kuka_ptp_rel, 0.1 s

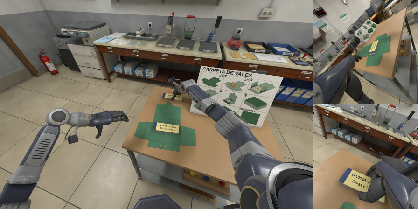R joints 24 67 -65 37 49 -44 42, 757 -231 16, 14 32 -94, 93 -38 1, 32, tips 15 13 124, 15 77 125, 6 44 65, -10 41 58, -21 41 53. L joints 61 48 -67 94 87 -77 -51, 475 160 77, 8 -23 -97, -33 91 -24, 96, tips 15 36 107, 21 -130 107, 4 -130 109, -13 -131 105, -31 -125 83. Torso joints 501. Base. Camera 115 -12 585, 70 -10 -70, -14 -99 0

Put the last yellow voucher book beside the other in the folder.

R: PTP_REL {A1 0.06, A2 0.14, A3 0.05, A4 0.20, A5 -0.02, A6 -0.26, A7 0.08}
R: GRIP(17.2)
R: SET_little({little_x -0.2, little_y 0.4, little_z -0.9})
